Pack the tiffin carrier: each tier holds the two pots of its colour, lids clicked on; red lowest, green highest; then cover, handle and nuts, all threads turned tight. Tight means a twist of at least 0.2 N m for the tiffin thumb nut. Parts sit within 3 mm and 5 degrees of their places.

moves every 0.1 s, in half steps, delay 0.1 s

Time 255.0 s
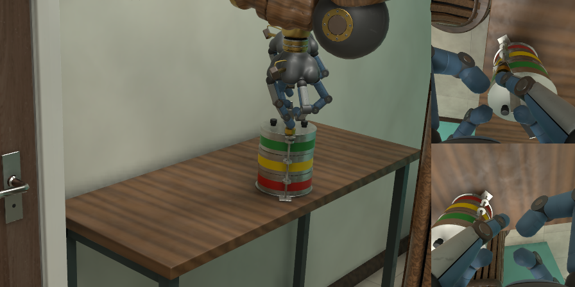C519 R555622734500600500599500490014t500500679i534500632m500534632r465500632e657543753 L549627672501600499401501483012t500497677i534500632m500465633r465500632e469523615

L500520506502594500500t500518509e500518506
L502518506504596500500t500519509e502516506
L504518506504596500500t500520510e500520506
L504518504504594500500t500519509e500520506
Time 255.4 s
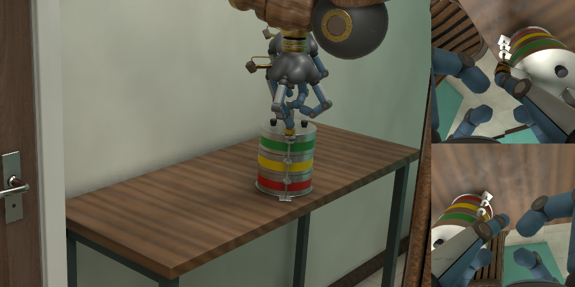C519 R555622734500600500599500490014t500500679i534500632m500534632r465500632e657543753 L549627672501600499415501552011t500495676i534500632m500465633r465500632e469524615

L506518504502594500500t500522510e500516506
L506518502502596498500t500525511e500518504
L506518500502596498500e498518502
L506518498502596498500e496522502
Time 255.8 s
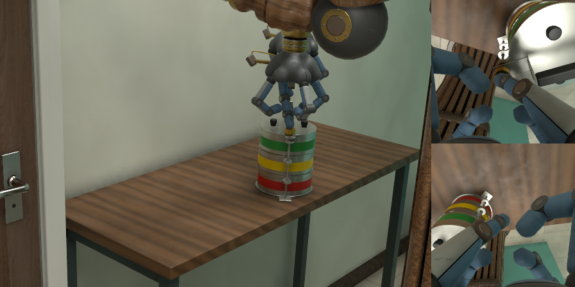C519 R555622735500600500599500490014t500500679i534500632m500534632r465500632e657543753 L549627673500600499480501598010t500495676i534500632m500465633r465500632e469525616

L506518498502596498500t500526511e496522502
L506518496502596498500t500527512e496518500
L504518496502596498500t500528512e496520500
L504518496502576498500t500526512e496520500
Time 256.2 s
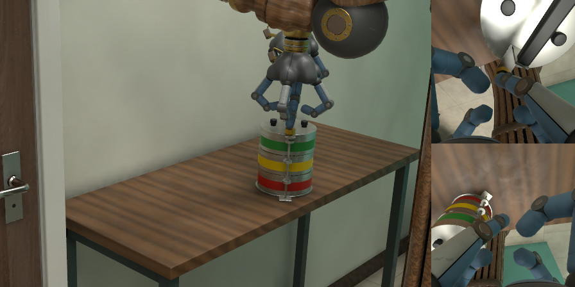C519 R555622735500600500599500490014t500500679i534500632m500534632r465500632e657543753 L550627673500600499543501590011t500496676i534500632m500465633r465500632e469526616

L502518496502538498500t500527512e498516500
hold
L502520498500502498500t500528512
L502520498t500528512
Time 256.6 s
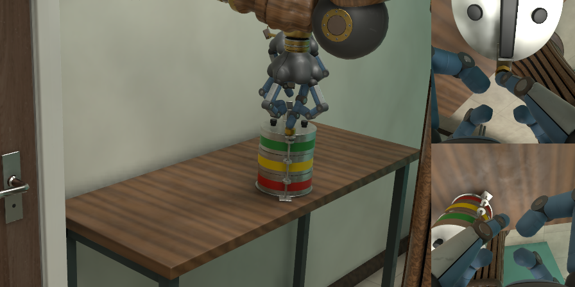C519 R555622734500600500599500490014t500500679i534500632m500534632r465500632e657543753 L550627673500600500571500570012t500497677i534500632m500465633r465500632e469526616

Lt500529512
R500502498500496500500 L502512496
R500508500500486500500 L500494496500498498500t500529512
R498510488500478500500 L499484486500486498500t500528511
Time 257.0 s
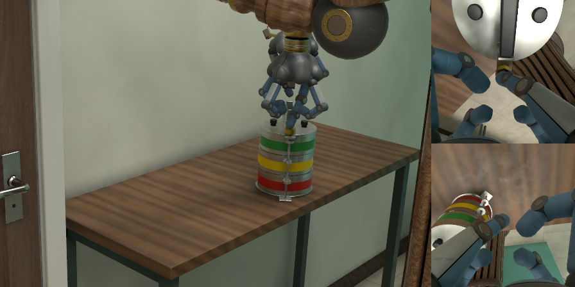C519 R555623735500600500600500493014t500500679i534500632m500534632r465500632e657544753 L549626673500600500571501570017t500501679i534500632m500465633r465500632e468526615

R494504462500480500500 L496490462500460500500t500524508e485486477
R492498438500480500500 L492496440500442500500t500490497e481484467
R489496426502478500500 L489498426500438500500t500477492e476484459
R489500428502480500500 L487500426500438500500t500473491e476490459
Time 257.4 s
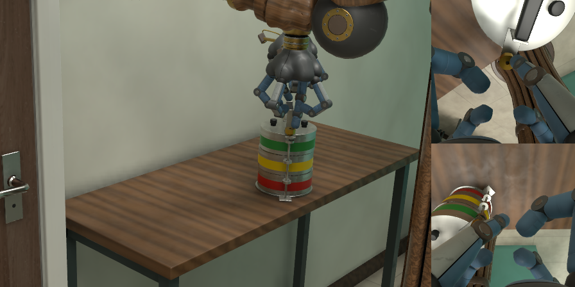C519 R554624726500600500600500509014t500500679i534500632m500534632r465500632e652544754 L549624665500600500545500590048t500533690i534500632m500465633r465500632e465522608

R490504446500486500500 L488502438498436500500t500471489e483494469
R493512466498490500500 L493500464498434500500t500489494e491496484
R497524486 L500500488498432500500t500496498e498498496
R500526498500518500500 L502500498498432500500e500500500
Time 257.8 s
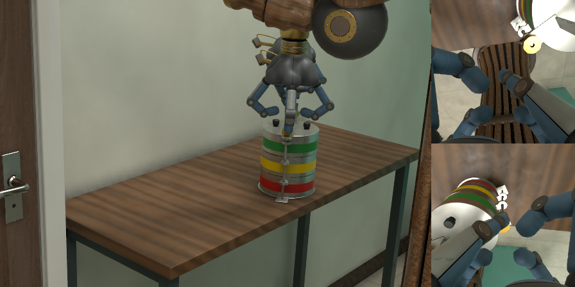C519 R552625716500600501598500519014t500500679i534500632m500534632r465500632e648545755 L546624654501600500502499600015t500500679i534500632m500465633r465500632e462521603

R500514500500558500500 L502500498498436500500
R500510500502586500500r500499502e496516500 L500500498500440500500e500502500
R498510500504594500500r500498502e494514500 L498500498500442500500
R498506500504596500500r501498502e496514500 L498500496500442500500
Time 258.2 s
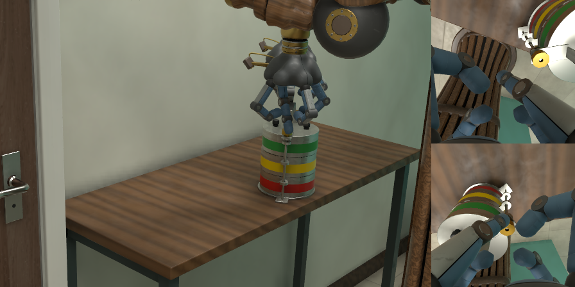C519 R552628716500600499596500473014t500500679i534500632m500534632r465501632e648549755 L547624654500600500449500586015t500500679i534500632m500465633r465500632e462520603

R500498498502596500500 L500500496500442500500e502498502
R502496496502594500500 L502498496500444500500
R504498496502594500500r500501500 L504498496500444500500e502496502
R504500498500594500500 L502500496500442500500
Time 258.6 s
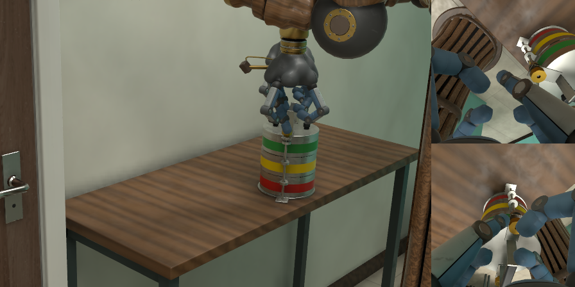C519 R551629717500600500561500421014t500500679i534500632m500534632r466499632e648551754 L546624654500600500420500560015t500500679i534500632m500465633r465500632e462519603

R502498500500594500500 L500498498500442500500
R498498498500594500500e496516498 L500500498500442500500e502498502
R496500494500596500500m496501500 L500502496500442500500
R496504494502598498500m494501500 L498500496500442500500
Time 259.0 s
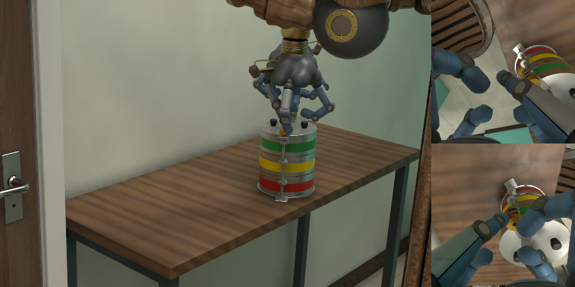C519 R553628717499600499485499401016t500498680i534500632m507534631r466500632e651556754 L547624655500600500401500513015t500500679i534500632m500465633r465500632e463518604

R494506496502600496500t500503498m494501501e486518501 L498500496500442500500e502498502
R494504494500598496500m494501501 L498498498500442500500
R498504496502598496500m494501502 L500498498500442500500e502496502
R500504498502598496500t500499500m493501502 L502500498500442500500
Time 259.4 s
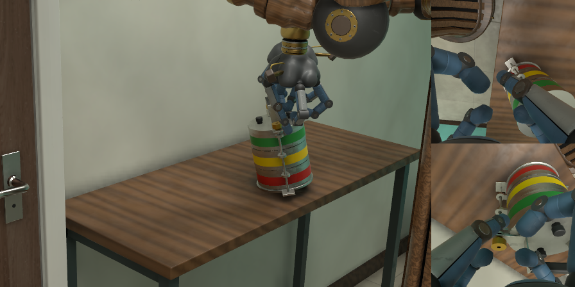C519 R552628716499600499429498430013t500501678i534500632m502533630r466500632e651559753 L546624654500600500404500473015t500500679i534500632m500465633r465500632e463518604

R500504496502596496500t500499501m494502503e488516498 L502500496500442500500e502498500
R498504494502596496500 L500498496500442500500
R498502494500596496500t500503499m500501502 L498498496500442500500
R494498490500594500500m504500500e490520498 L500500496500442498500e500498500
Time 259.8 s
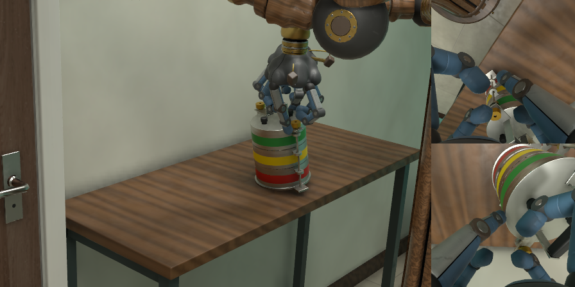C519 R553629717500600500400500497023t500492683i534500632m495535633r466500632e650564753 L547624654500600500425500433015t500500679i534500632m500465633r465500632e463517604

R498498488500594500500t500505497e492520496 L500500496500442500500
R500498490500594500500t500503498m503499499e494520496 L502498496500442500500
R498500492500594500500 L502498496500442500500
R496502496500596498500i501502501 L500500498500442500500
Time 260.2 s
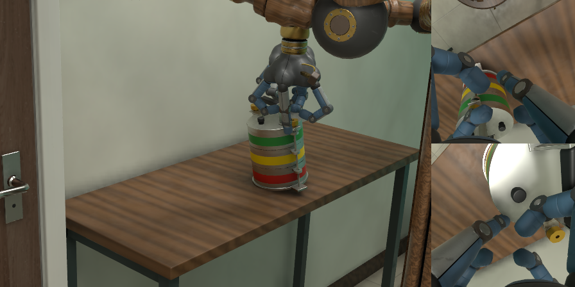C519 R553629716499600500423499564014t500501678i534498631m499535633r466500632e650568752 L547624654500600500462500407015t500500679i534500632m500465633r465500632e464516604

R494504498500596496500t500499501 L498500498500442500500e500498500
R494504496502596496500t500497502i502503502 L498500498500442500500
R494504494502596496500t500495503i502502502e482522497 L498500498500444500500
R496502494502594498500i500500501 L500500496500444500500
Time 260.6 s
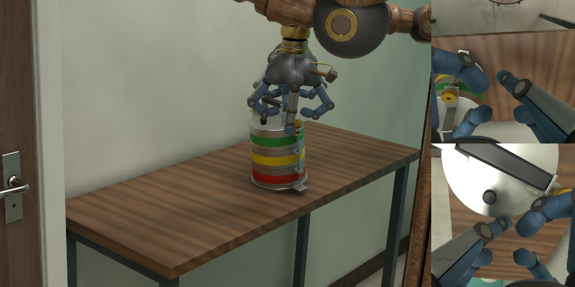C519 R552629716499600500486500599010t500505676i534500632m500534632r466500632e650575750 L547624654500600500507500400015t500500679i534500632m500465633r465500632e464515604

R500498496500594498500i500499500e492526494 L502498496500442500500e502494500
R502498498500594500500 L504498496500442500500
R502498498502582500500t500500499 L502498496500450500500
R500498498500546500500 L500500496500472500500
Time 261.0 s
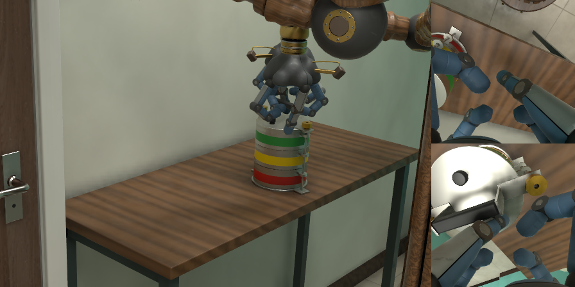C519 R552629716500600500556500583015t500500679i535500632m500534632r466500632e648581749 L546624654500600499550499413015t500500679i534500632m500465633r465500632e465514604

hold
R498500496t500499501
Rt500498502 L500498498
R498496496t500499501e494482506
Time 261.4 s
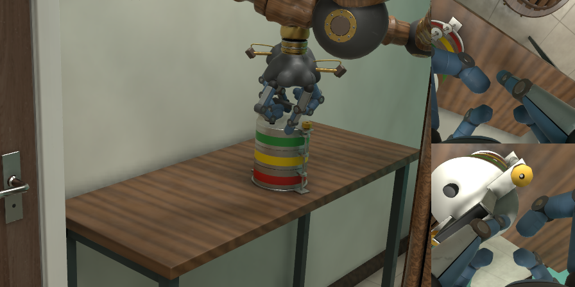C519 R552629716499600500572501570013t500502677i535500632m500534632r466500632e648584748 L547625654500600499560499420015t500500679i534500632m500465633r465500632e465514604

R500480496t500498501e497450516
R500466496502496500500t500498501e495432520 L502496496
R500466498502482500500t500499501e497424520 L504494498
R498470498500466500500e497430516 L504492500
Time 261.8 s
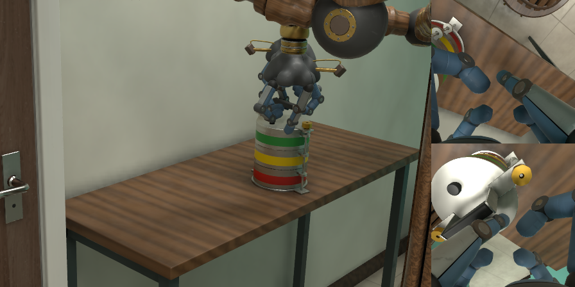C519 R551625716500600501570500571015t500500679i535500632m500534632r466500632e647575751 L547624654500600499560499420015t500500679i534500632m500465633r465500632e465514604

R498476498498446500500e492452508 L506492500
R496482500498432500500t500501499e494476504 L508492502
R494486500500426500500e494482504 L508494504
R492488500500426500500e492482504 L510494504502502500500
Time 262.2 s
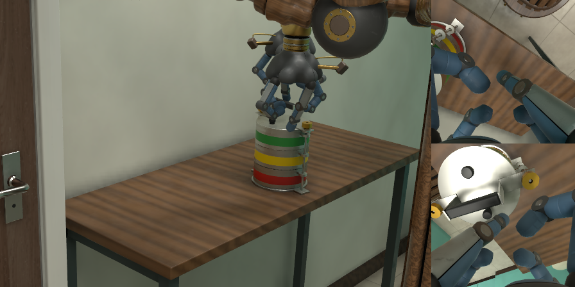C519 R551620716500600500538500592014t500500679i535500632m500534632r466500632e647563753 L548623655500600499560499420015t500500679i534500632m500465633r465500632e465513605

R492490498500426500500 L512494504502504500500
R492490498500426500500 L514494505500504500500
R492490500500426500500 L516494507500504500500
R492492502500426500500e490486502 L518494507500504500500e513498518
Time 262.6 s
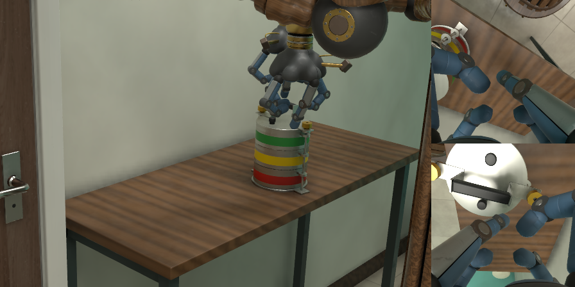C519 R549618717500600500474500597014t500500678i535500632m500534632r466500632e645560754 L551621657500600500558500418015t500500679i534500632m500465633r465500632e468513609

R492492500500424500500 L520494509500504500500e513496518
R492492498502424500500 L520494509500506500500
R492494500502426500500 L520494509500508500500
R490494500500426500500 L522496511502508500500
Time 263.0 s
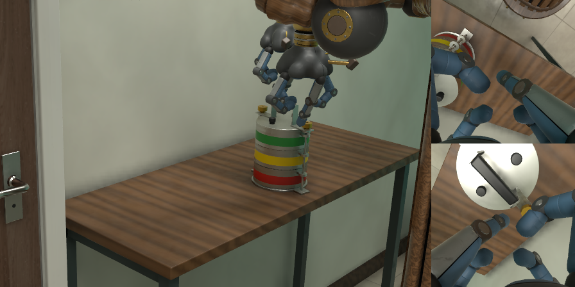C519 R547617718500600500430500571014t500500678i535500632m500534632r466500632e644557755 L554620659500600499555499416015t500500679i534500632m500465633r465500632e470512612

R490496500500426500500e492488502 L523498513502506500500
R492496500500426500500 L525498513500506500500
R492496500500424500500 L524496511500508500500
R490496500500424500500 L524498511500508500500
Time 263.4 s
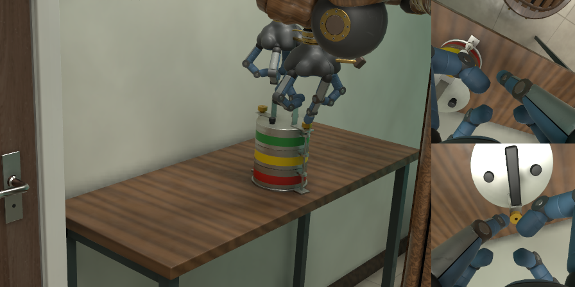C519 R545616719500600500401500514014t500500678i535500632m500534632r466500632e641555755 L560620663500600499550499413015t500500679i534500632m500465633r465500632e475514618

R490498500502426500500e486496501 L524498511500508500500
R490498500502426500500e492492502 L522498511502506500500
R490498500500426500500e494494502 L520500511502506500500
R492498500500426500500e490498500 L520500509500506500500
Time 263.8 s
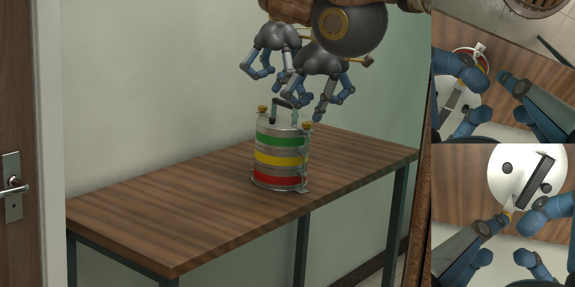C519 R543616719500600500407500464014t500500678i535500632m500534632r466500632e640554755 L565620666500600500545500411015t500500679i534500632m500465633r465500632e477515622

R492500500500426500500e490498500 L520500509500504498500
R490500500500424500500e488496500 L518502507500504498500
R490500500502424500500e488498500 L516502505500504500500
R490502500502426500500e488500500 L514502505
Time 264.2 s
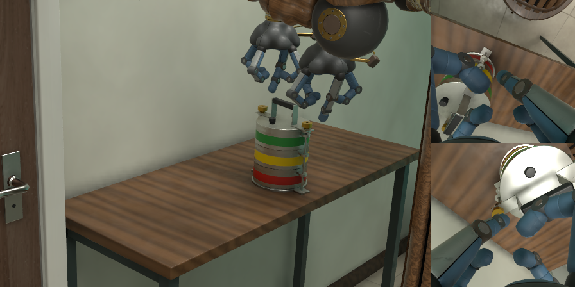C519 R540616720500600500449500414014t500500678i535500632m500534632r466500632e637553755 L570620669501600499541499409015t500500679i534500632m500465633r465500632e481516627

R490504500500426500500e490502500 L512502506
R490504500500426502500e490502498 L510504504
R490506500500426502500e496504500 L508504502502502500500
R492508500500428500500e492502500 L508504502
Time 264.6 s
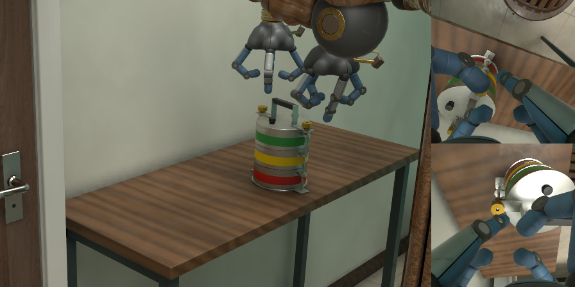C519 R538617721500600500497500400014t500500678i535500632m500534632r466500632e636553755 L572621671500600499541499409015t500500679i534500632m500465633r465500632e483517629

R492510500500432500500e492502500 L506504500
R494512500502444500500 L504502500
R496516498502464500500 L502502498
R496518496500482502500 L502502498
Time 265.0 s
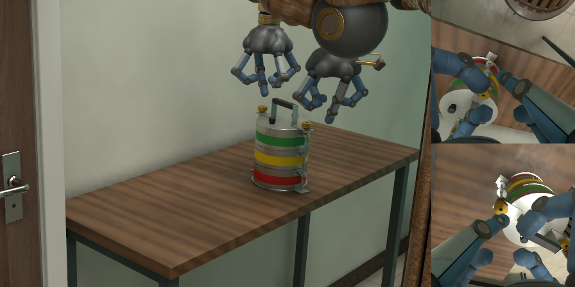C519 R536620722500600500546500411014t500500678i535500632m500534632r466500632e634553755 L573622672500600500540500408015t500500679i534500632m500465633r465500632e484518630

R498510496
hold
hold
hold
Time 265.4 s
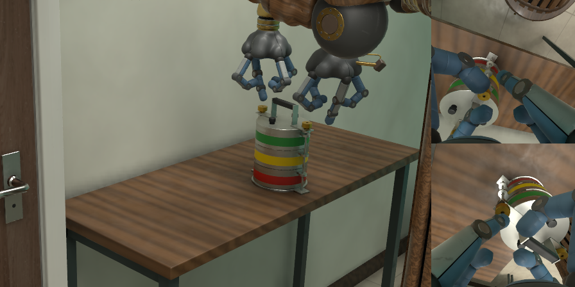C519 R536623722500600500553500415014t500500678i535500632m500534632r466500632e634555755 L573623672500600500540500408015t500500679i534500632m500465633r465500632e484518630

hold
R500508498500488498500
R498520498500480498500
R496528498500486500500
R498528498500502500500
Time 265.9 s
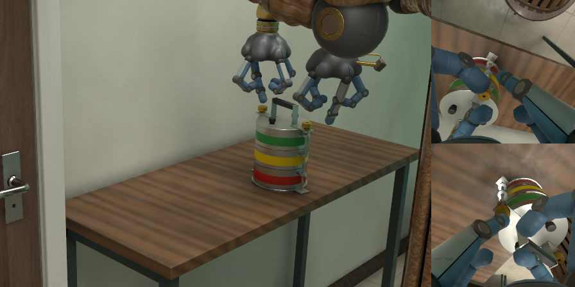C519 R536625722501600500560500420014t500500678i535500632m500534632r466500632e634556755 L573623672500600500540500408015t500500679i534500632m500465633r465500632e484518630

R502518496500538500500t500498501
R504518494500574500500e502520498
R504516494500590500500t500495503e502520498
R504516492500592498500e500526498
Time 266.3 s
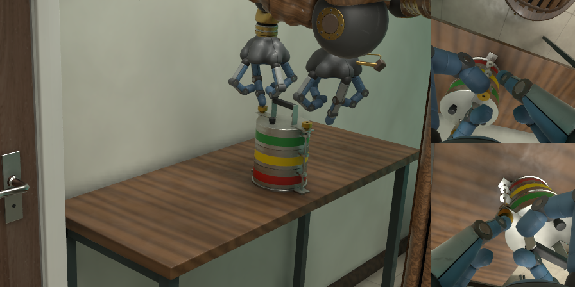C519 R535627723500600500536501407010t500504676i535500632m500534632r466500632e634558755 L573623672500600500540500408015t500500679i534500632m500465633r465500632e484518630

R504516490498592498500t500493504e498530496
R504516490498594500500t500492505e502528496
R502516490500594500500t500491505
R502516490500592498500t500490506
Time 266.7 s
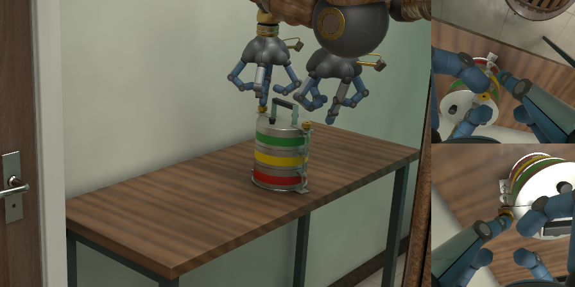C519 R536627723500600501458500409010t500504676i535500632m500534632r466500632e635562754 L573623672500600500540500408015t500500679i534500632m500465633r465500632e484518630

R500518492498592498500t500489506
R500518492498594500500e500530494
R500518492500594500500t500491505e498530494
R500520494500592500500t500490505e500532494
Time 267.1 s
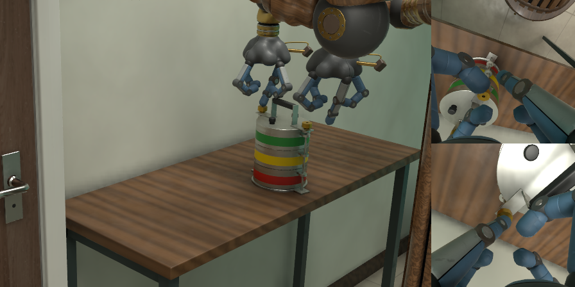C519 R536627722500600500413500451011t500503677i535500632m500534632r466500632e634566754 L573623672500600500540500408015t500500679i534500632m500465633r465500632e484518630

R500518494500592500500e500532494
R498518494500594500500t500488506e496534492
R498518494498594500500e496538490
R498520494498596500500t500487506e496536490
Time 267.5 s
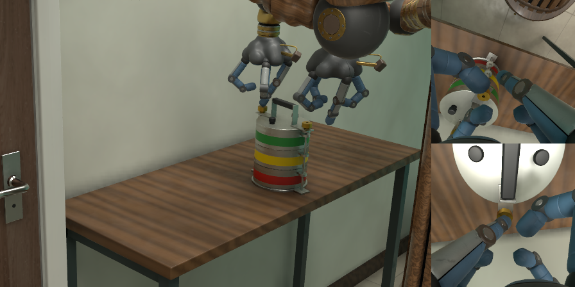C519 R536627722500600501402500519011t500504677i535500632m500534632r466500632e634571753 L573623672500600500540500408015t500500679i534500632m500465633r465500632e484518630

R500520494500582500500t500487506
R498518496500544500500t500487505
hold
Rt500485506
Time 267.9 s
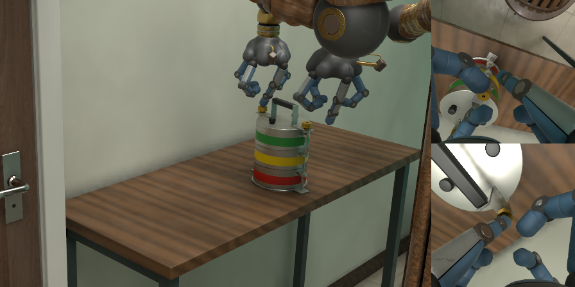C519 R536627722500600501427500568012t500502677i535500632m500534632r466500632e633575752 L573623672500600500540500408015t500500679i534500632m500465633r465500632e484518630

hold
R498510498t500484508e498498500 L498502498500494500500
R498492498t500482509e498466508 L496508498500482500500e504498502
R492482506t500482509e496450512 L492508506500476500500
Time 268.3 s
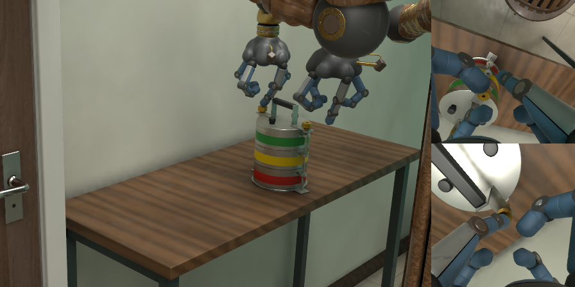C519 R536627722500600500427500568014t500500677i535500632m500534632r466500632e633574752 L573623672500600500542500409015t500500679i534500632m500465633r465500632e484518630

R483486523500494500500t500486507e486464507 L481504523500478500500
R472494539500490500500t500498501e482484503 L468500539500480500500
R462496552500490500500t500508497e476490501 L460498552502480500500
R460498552500488500500t500513495e474490501 L460500552502482502500
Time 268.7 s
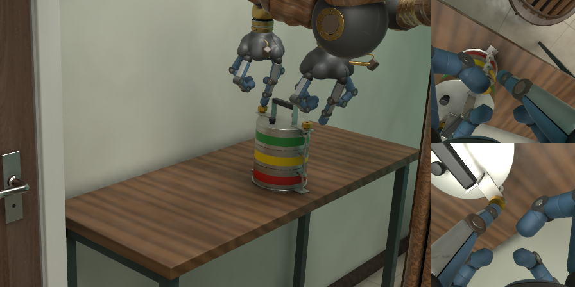C519 R531625729501600500423500564030t500484686i535500632m500534632r466500632e630566754 L568624679500600500558499419015t500500679i534500632m500465633r465500632e483519629

R470498539500484502500t500512495 L469504537500486502500
R483498523502480502500t500510496 L483512521500492500500
R492496508502476502500 L496522506502496500500
R498496498502474500500 L502526496502514500500
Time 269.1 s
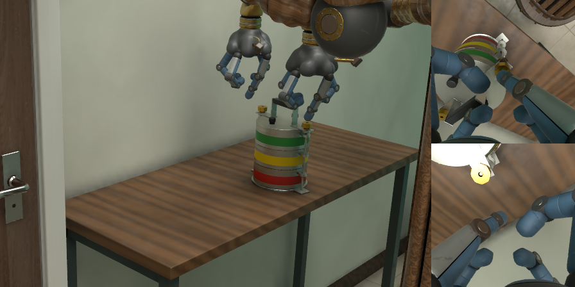C519 R525625737501600500415501553016t500498680i535500632m500534632r466500632e627564754 L562626687500600499566499425014t500499679i534500632m500465633r465500632e482521630

R502498496502476500500t500501499 L500520496502550500500t500501500e496520502
R500502498500476500500 L496516500502580500500t500506503e498516502
R498502500500476500500 L494516502500592500500m501500500e498518502
R500500500500478500500 L496516502500594500500e494522500
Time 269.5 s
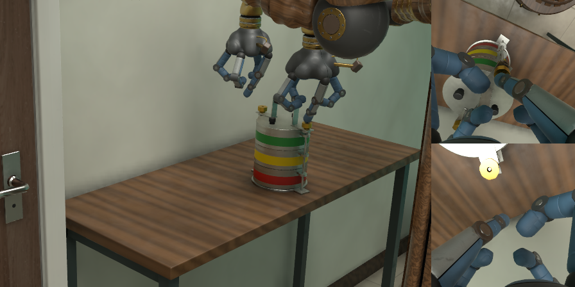C519 R525624737500600500407500538014t500500679i535500632m500534632r466500632e627564754 L562627686500600500537500407010t500495676i534500632m500465632r465500632e482522629

R500498500500478500500 L496516500500592500500t500507503e496524502
R500498498500478500500 L496518500500592502500t500508504e494528502
R500498498500478500500 L496518502500592502500e498524504
R500500498500476500500 L496516502500592500500e498518502
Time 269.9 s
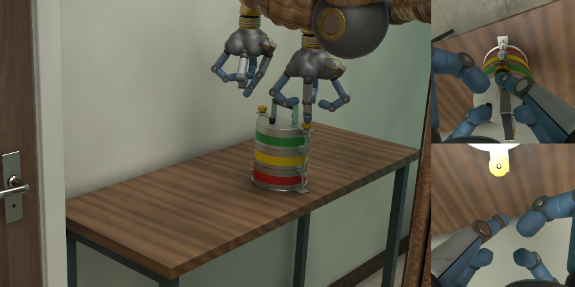C519 R525624737500600500402500521014t500500679i535500632m500534632r466500632e627563754 L562627686500600500467500406012t500496676i534500632m500465632r465500632e481525629

R500500498500476500500 L496516502500594500500t500508504e498520502
R500498498500478500500 L496518502502594500500t500509505e498520502
R500498498500478500500 L498516502502592500500e500520504
R500500498500478500500 L498516502500592500500t500508505r500500501e500518504
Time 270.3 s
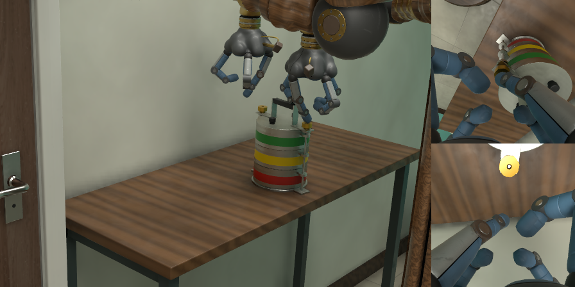C519 R525624737500600500400500503014t500500679i535500632m500534632r466500632e627562754 L561627686500600500413500450011t500496676i534500632m500465632r466500631e480526629

R500500498500478500500 L500516502500592502500t500510506e502520506
R502498498500476500500 L500516502502592502500t500512507e502522506
R502498498500476500500 L502514502502594500500t500515508e500520504
R500498498500478500500 L504514500500594500500e500518504
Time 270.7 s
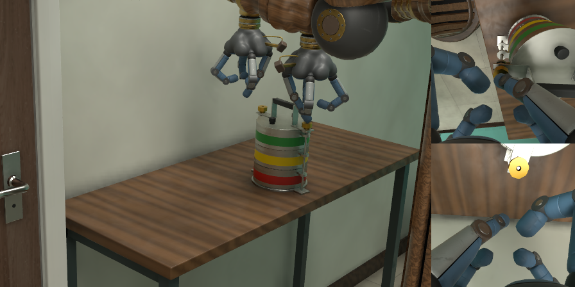C519 R525624737500600500401500485014t500500679i535500632m500534632r466500632e627562754 L561627687500600500402500518009t500494675i534500632m500465632r466500632e480528629

R500498498500484500500 L502516500500572500500e498516502
R500498498500492500500 L502516498502534500500t500518509
Lt500519510
Lt500521510
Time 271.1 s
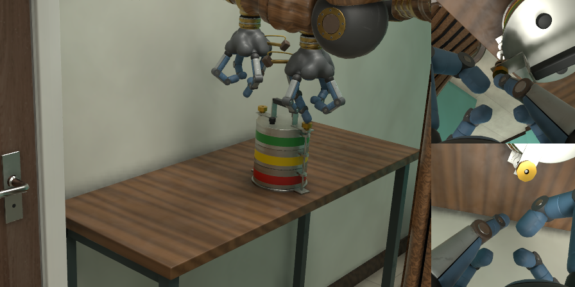C519 R525624737500600500404500472014t500500679i535500632m500534632r466500632e627561754 L561627688500600500423500564009t500494675i534500632m500465632r466500632e479530629

Lt500522510
L502504498t500523511
R500494498 L502484496t500522511
R500492498500484500500 L500476496500478502500t500520509
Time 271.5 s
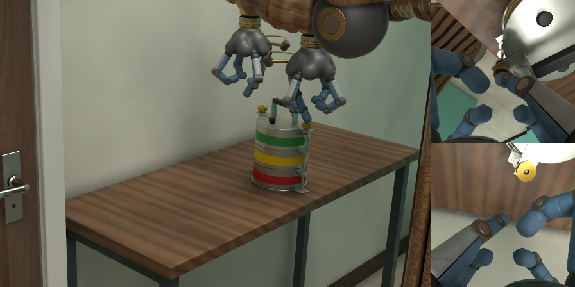C519 R525624737500600500404500473014t500500679i535500632m500534632r466500632e627561754 L562627687501600500423500564013t500498677i534500632m500465632r466500632e480529629

R500492498500458500500 L500480494500440500500e502484498
R500494496500440500500 L502484494500414500500t500490496e504476498
R502496494500434500500e496488502 L502490494500406500500t500486494e504482500
R502498496500434500500 L502496496500406500500t500486494e504492502
